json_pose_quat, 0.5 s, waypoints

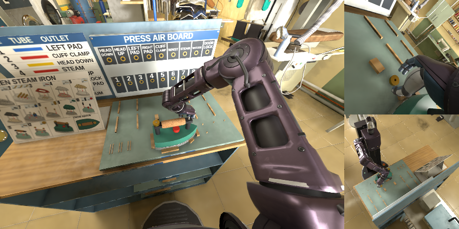R 527 -125 54, 0 0 -100, 36 -93 0, 40, tips 12 13 104, 20 65 105, 5 66 105, -8 34 55, -18 33 50. Base. Head -6 47. Camera 130 -10 520, 68 -7 -73, -10 -99 0
{"arm": {"position": [0.527, -0.125, 0.054], "rotation": [0.001, 0.983, 0.184, 0.000], "gripper": 0.040, "thumb": [0.012, 0.013, 0.104], "index": [0.020, 0.065, 0.105], "middle": [0.005, 0.066, 0.105], "ring": [-0.008, 0.034, 0.055], "little": [-0.018, 0.033, 0.050]}, "base": [0.000, 0.000, 0.000], "head": [-0.105, 0.821]}

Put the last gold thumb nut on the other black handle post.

{"arm": {"position": [0.528, -0.127, 0.033], "rotation": [0.001, 0.983, 0.183, 0.000], "gripper": 0.041}}
